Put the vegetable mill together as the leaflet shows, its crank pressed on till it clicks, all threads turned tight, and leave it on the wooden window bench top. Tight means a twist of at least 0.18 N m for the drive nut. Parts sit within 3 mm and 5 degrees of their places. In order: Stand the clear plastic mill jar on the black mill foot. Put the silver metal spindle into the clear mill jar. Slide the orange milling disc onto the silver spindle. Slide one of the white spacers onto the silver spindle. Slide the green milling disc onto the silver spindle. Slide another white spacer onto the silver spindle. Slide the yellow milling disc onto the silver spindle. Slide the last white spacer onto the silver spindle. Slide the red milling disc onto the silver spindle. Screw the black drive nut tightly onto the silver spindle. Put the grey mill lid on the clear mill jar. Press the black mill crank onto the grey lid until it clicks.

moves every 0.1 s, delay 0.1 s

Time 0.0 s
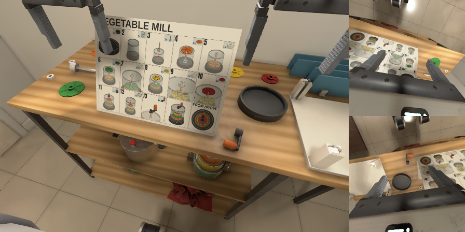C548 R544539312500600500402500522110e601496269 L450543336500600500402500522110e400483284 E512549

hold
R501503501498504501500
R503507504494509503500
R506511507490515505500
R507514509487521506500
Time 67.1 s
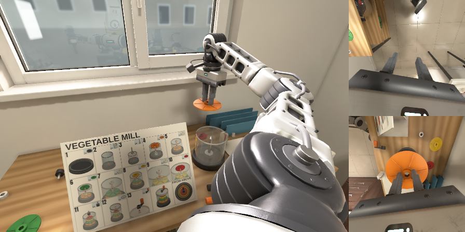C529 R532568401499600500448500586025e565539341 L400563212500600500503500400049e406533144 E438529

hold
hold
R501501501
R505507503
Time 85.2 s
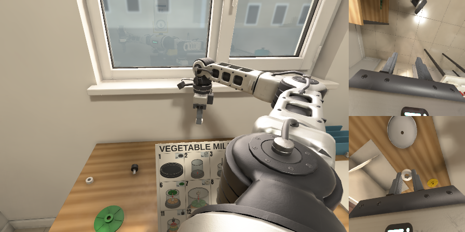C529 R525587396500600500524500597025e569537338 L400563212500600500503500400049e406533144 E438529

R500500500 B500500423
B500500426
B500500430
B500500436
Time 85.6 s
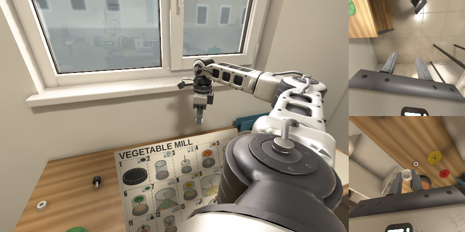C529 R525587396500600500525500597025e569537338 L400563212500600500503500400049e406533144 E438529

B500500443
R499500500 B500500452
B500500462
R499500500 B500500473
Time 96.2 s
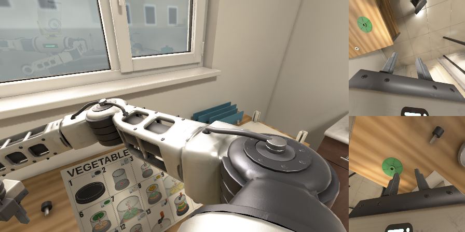C529 R398618304500600500513500599041e465547327 L400563212500600500503500400049e406533144 E438529

R504528467
R503522475
R502515483
R501507491
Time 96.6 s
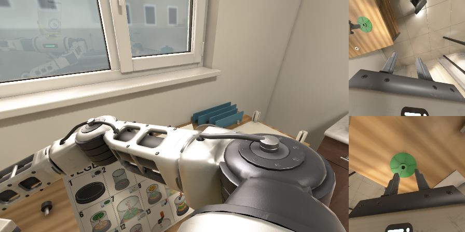C529 R400630290500600500512500599041e462554320 L400563212500600500503500400049e406533144 E438529

R500502497500499500500
hold
R500500501
hold
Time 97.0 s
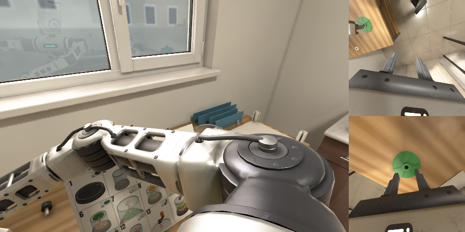C529 R400632288500600500512500599041e461555319 L400563212500600500503500400049e406533144 E438529

hold
R500508499500502500500
R500517499500503500500
R500524499500504500500
R501525499500503500500
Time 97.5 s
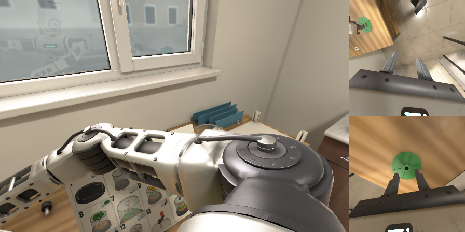C529 R400635288500600500514500599041e461557318 L400563212500600500503500400049e406533144 E438529

R501521499500502500500
R500514500
R499507500
R500503500
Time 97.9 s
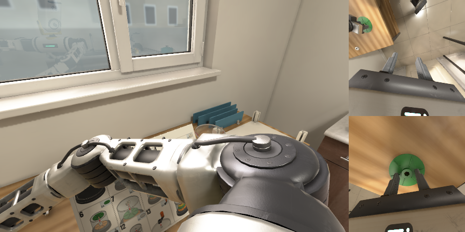C529 R400644288500600500517500598041e461562315 L400563212500600500503500400049e406533144 E438529

hold
R500500500500500500460
hold
hold
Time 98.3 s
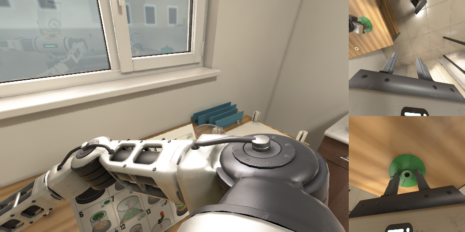C529 R400645287500600500517500598032e461562314 L400563212500600500503500400049e406533144 E438529

hold
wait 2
R500493504500502500500
R499484510500504500500
R497474517500507500500
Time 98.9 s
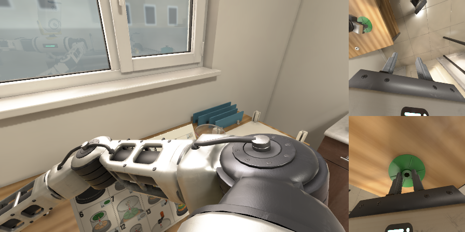C529 R400644288500600500518500598025e461562315 L400563212500600500503500400049e406533144 E438529

R496469523500510500500
R495464529500512500500
R495462534500514500500
R495461535500515500500
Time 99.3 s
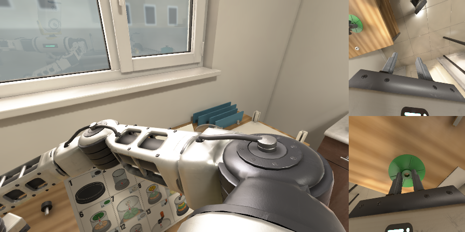C529 R398631298500600500532500595025e463554322 L400563212500600500503500400049e406533144 E438529

R495461536500515500500
R495462536500515500500
R496463535500515500500
R501467535500514499500
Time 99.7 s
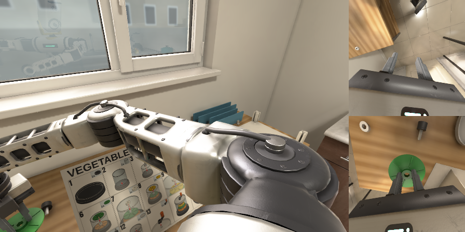C529 R396614313500600500553500585025e466546328 L400563212500600500503500400049e406533144 E438529

R508473535500514499500
R519482536500515500500
R528489535500515500500e529489527
R535495535500515500500
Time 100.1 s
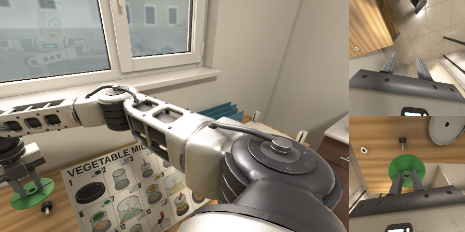C529 R399603327500600500568500573025e472540335 L400563212500600500503500400049e406533144 E438529

R539499534500515500500
R540500534500515500500
R540500534500514499500
R541500534500514499500
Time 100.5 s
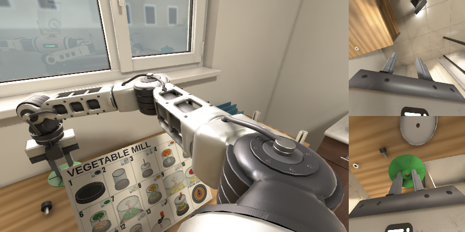C529 R414601342499600500583501556025e488537347 L400563212500600500503500400049e406533144 E438529

R541501534500515499500
R540500535500515500500
R540500534500515500500
R540500534500515500500
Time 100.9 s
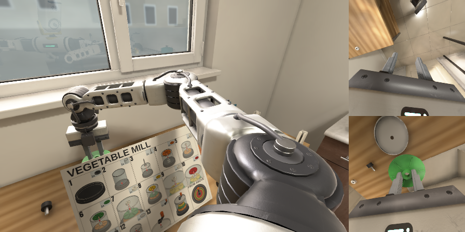C529 R432601357500600500593500536025e506537353 L400563212500600500503500400049e406533144 E438529

R540500534500515499500
R540500534500514499500
R540500534500514500500
R540500535501515500500
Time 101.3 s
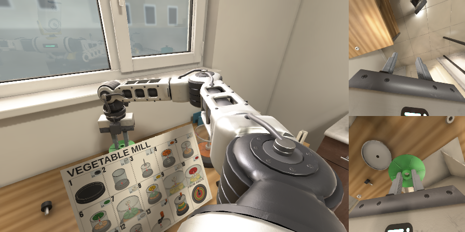C529 R452601374500600500599500511025e521538355 L400563212500600500503500400049e406533144 E438529

R540500535501515500500
R540500534500515500500
R540500534500515500500
R540500534500515499500e516497499
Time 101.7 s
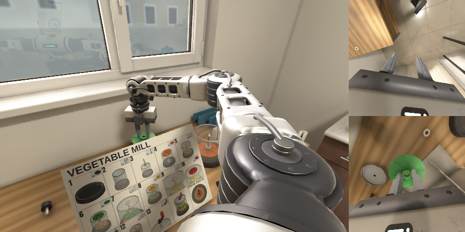C529 R470601389500600500599500489025e533538354 L400563212500600500503500400049e406533144 E438529

R541500533500515499500e513497498
R541500527500514500500
R543501519501514500500
R546501508501515500500
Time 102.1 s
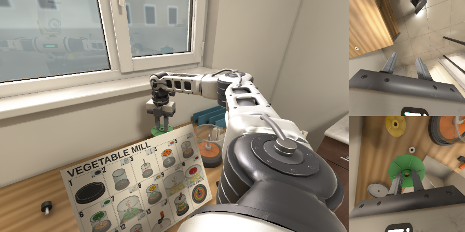C529 R488601403500600499594500467025e539538353 L400563212500600500503500400049e406533144 E438529

R548502498500515500500
R549503490500515500500
R549503486500515499500
R546502485500513500500
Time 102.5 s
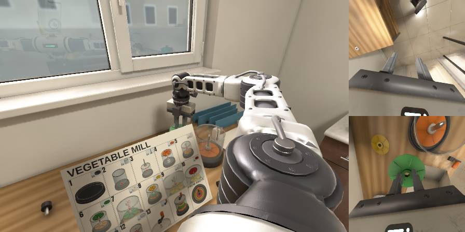C529 R508602403500600500584500446025e554538347 L400563212500600500503500400049e406533144 E438529

R540502486499512500500
R531502490499509500500
R521502494500506500500e514503489 Le500500499
R510501497500503500500
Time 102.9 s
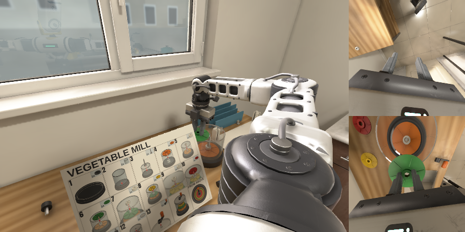C529 R526603397500600500573500432025e568537339 L400563212500600500503500400049e406533144 E438529

hold
hold
hold
R505500505
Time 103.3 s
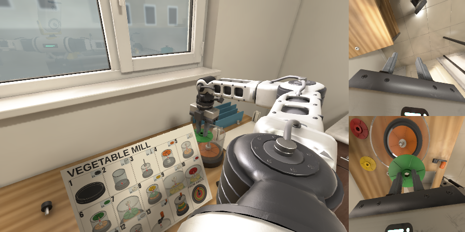C529 R529603396500600500571500430025e570538338 L400563212500600500503500400049e406533144 E438529

R511500511
R516501517500499500500
R519502520
R520505520
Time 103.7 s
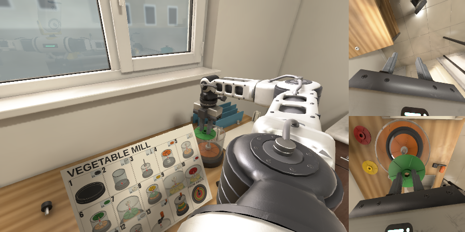C529 R533604401500600500572500431025e568538339 L400563212500600500503500400049e406533144 E438529

R518508518501499499500
R512511513
R507514508
R503515503
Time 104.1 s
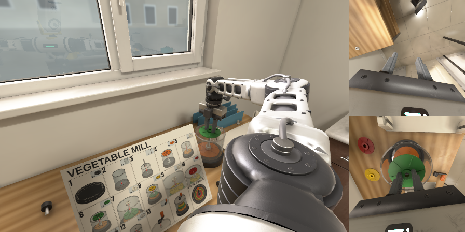C529 R540607408500600500573500431025e565538341 L400563212500600500503500400049e406533144 E438529

R501513500
R500511500
R500510500
R500508500
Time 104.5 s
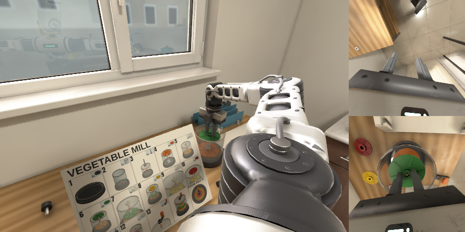C529 R541613409501600501573500431025e563538343 L400563212500600500503500400049e406533144 E438529

R500506500
R500503500
R500501500
hold
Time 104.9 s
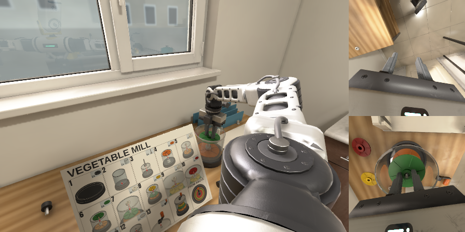C529 R541616409501600501573500431025e562538343 L400563212500600500503500400049e406533144 E438529

hold
R500505500
R500510500
R500515500
R500517500
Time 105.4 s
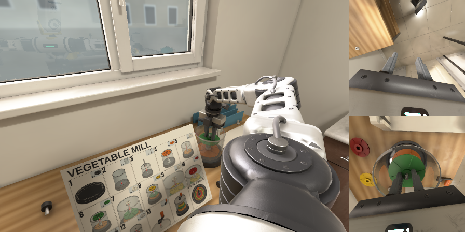C529 R541619409501600500573500431025e561539344 L400563212500600500503500400049e406533144 E438529

R500518500
R500517500
R500514500
R500510500
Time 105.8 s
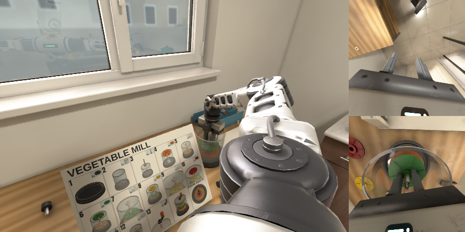C529 R541626409501600500573500431025e558539346 L400563212500600500503500400049e406533144 E438529

R500505500
R500502500
hold
hold
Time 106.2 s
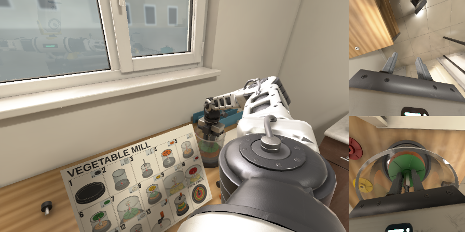C529 R541629409501600501573500431025e556540347 L400563212500600500503500400049e406533144 E438529

hold
R500500500500500500513
hold
hold
hold
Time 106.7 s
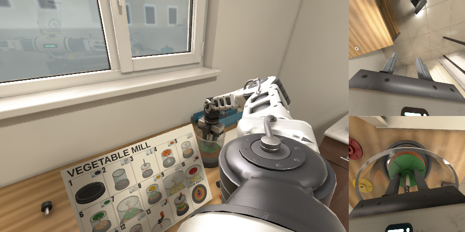C529 R541629409501600501573500431038e556540347 L400563212500600500503500400049e406533144 E438529

R500495500
R500485500
R500475500
R500466500
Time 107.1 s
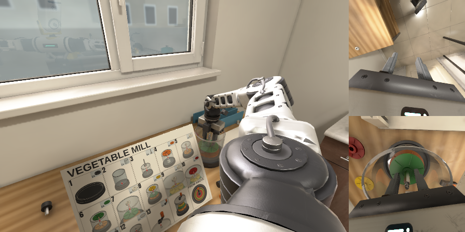C529 R541624409501600501573500431038e558539346 L400563212500600500503500400049e406533144 E438529

R496463499
R489464498e509500494
R479471496499499500503e502501498
R467481494499498500500e495500503
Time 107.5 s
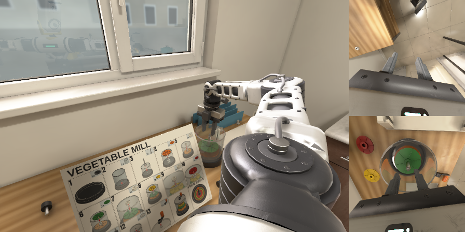C529 R538608408501600501573500431038e563538343 L400563212500600500503500400049e406533144 E438529

R456490492500497500500e489499507
R450496491500497500500e484500509
R450503491500497500500
R454511491500498500500
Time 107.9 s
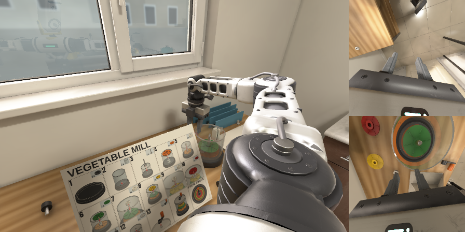C529 R518605405501600500576500435041e559538345 L400563212500600500503500400049e406533144 E438529

R463522493500497501500
R473534495499497501500
R482541497499497500500
R488544498500497500500
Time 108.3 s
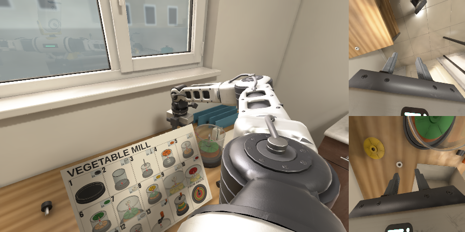C529 R504616402500600500578499438041e550539350 L400563212500600500503500400049e406533144 E438529

R493539498
R496528499
R498517500500499500500e490500502
Re495500501
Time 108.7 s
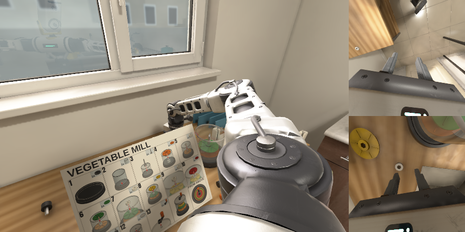C529 R501631401500600500580499440041e542543352 L400563212500600500503500400049e406533144 E438529

R499500500
hold
hold
B500500502
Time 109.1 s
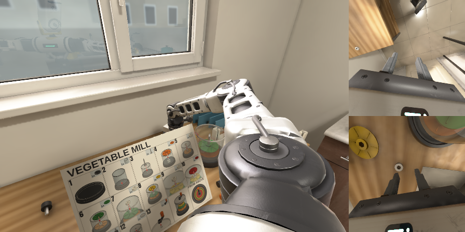C529 R501632401500600500580499440041e541543352 L400563212500600500503500400049e406533144 E438529

B500500509
B500500518
B500500527
R499500500 L500500499 B500500536
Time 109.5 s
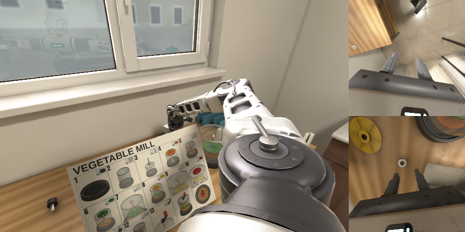C529 R501632401500600500580500440041e541543352 L400563212500600500503500400049e406533144 E438529

R498500500 L500500499 B500500545
B500500552
B500500559
R500500500 B500500565
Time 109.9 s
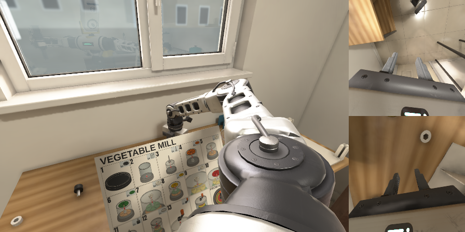C529 R500632401500600499580499440041e543543352 L400563212500600500503500400049e404533146 E438529

L500500499 B500500571
B500500575
R499500500 B500500578
B500500579
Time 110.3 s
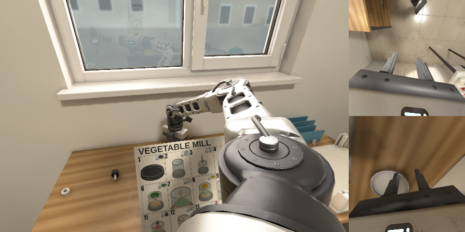C529 R500632401500600499580499440041e544543351 L400563211500600500503500400049e404533147 E438529

B500500580
B500500580
B500500579
B500500577
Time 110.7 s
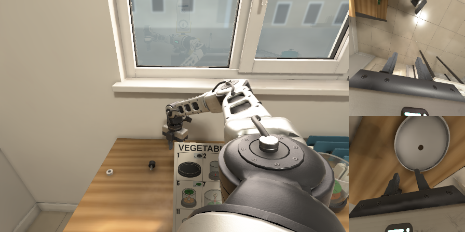C529 R500632401500600499580499440041e544543351 L400563211500600500503500400049e404533147 E438529

B500500573
B500500568
R501500500 B500500562
B500500556
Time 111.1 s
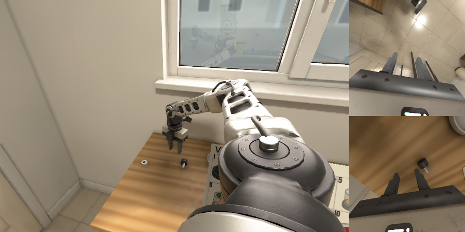C529 R500632401501600499580499440041e543543352 L400563211500600500503500400049e404533146 E438529

B500500549
B500500541
R501500500 L500500501 B500500533
B500500524
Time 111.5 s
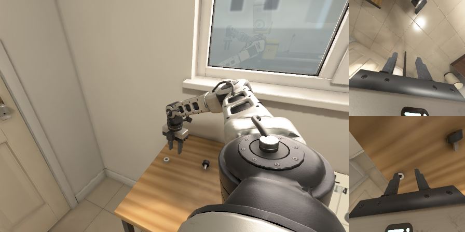C529 R500632401501600500580499440041e542543352 L400563211500600500503500400049e405533145 E438529

B500500514
R502500500 L500500501
hold
hold
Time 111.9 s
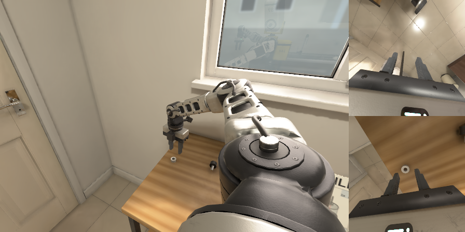C529 R500632401501600500580499440041e541543352 L400563212500600500503500400049e406533144 E438529

R499500500
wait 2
R500501500
R498506500
R496512499
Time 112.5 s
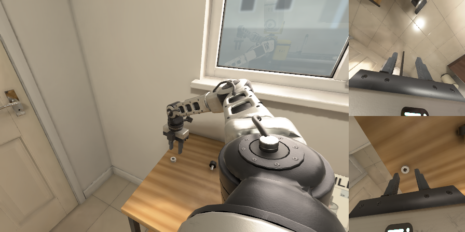C529 R500632401500600500580499440041e540543352 L400563212500600500503500400049e406533144 E438529

R495518499500501500500
R494521499
R495522499
R497520499
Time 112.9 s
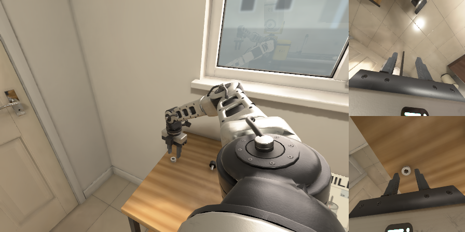C529 R498639401500600500579499439041e536546353 L400563212500600500503500400049e406533144 E438529

R499514500
R500509500
R499505500
hold
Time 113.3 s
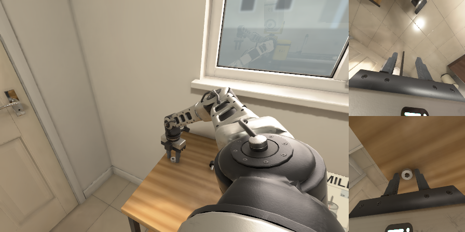C529 R497646401500600500580500439041e532549353 L400563212500600500503500400049e406533144 E438529

hold
R500500500500500500460
hold
hold
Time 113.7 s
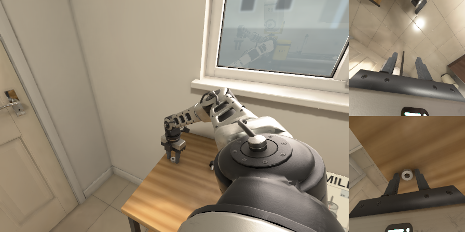C529 R497646401500600500580500439029e532550353 L400563212500600500503500400049e406533144 E438529

hold
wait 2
R500492500500499500500
R500482500500498500500
R501471500500496500500
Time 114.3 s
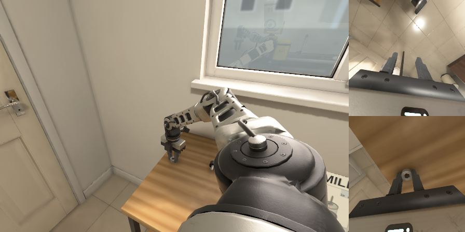C529 R497645401500600500580500440025e532549353 L400563212500600500503500400049e406533144 E438529

R500463500500494500500
R500461500500493500500
R500463500500493500500
R500471500500495500500
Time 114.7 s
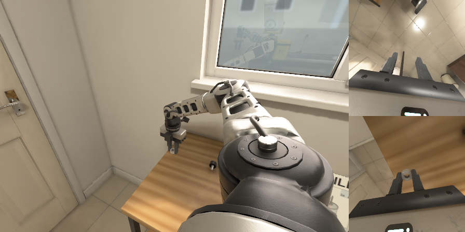C529 R497630401500600500585500447025e540543352 L400563212500600500503500400049e406533144 E438529

R500480500500496500500
R500490500
hold
hold
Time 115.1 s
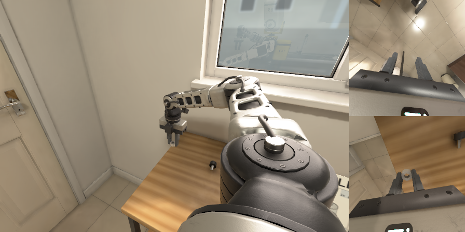C529 R498621401500600500588500452025e544540352 L400563212500600500503500400049e406533144 E438529

hold
B497500500
R500500500 B489500500
B476500501
R501499500500500500500 B464500502
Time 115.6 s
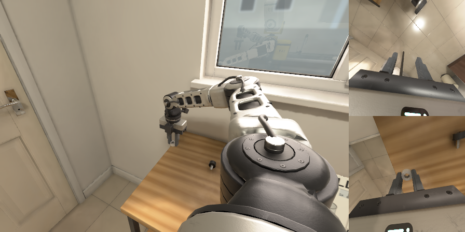C529 R498621401500600500588500452025e544540351 L400563212500600500503500400049e406533144 E438529

B453500503
B445500503
B440500503
B437500503
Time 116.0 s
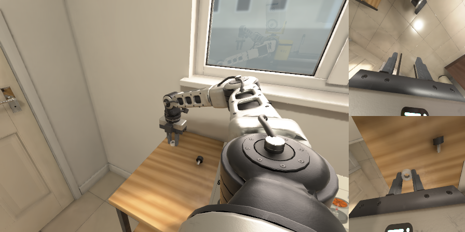C529 R498621401501600500588499452025e546541350 L400563212500600500503500400049e409533142 E438529

B436500503
B438499503
B443499503
R500500500 B450500503
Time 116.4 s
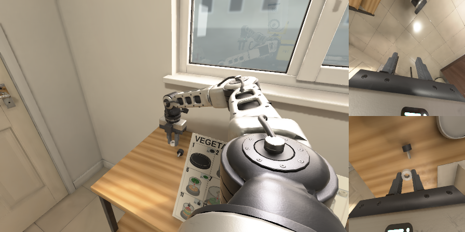C529 R497621401500600500588500452025e543541352 L400563212500600500503500400049e406533144 E438529

B459500502
R499500500 B469500502
B481500501
B492500500
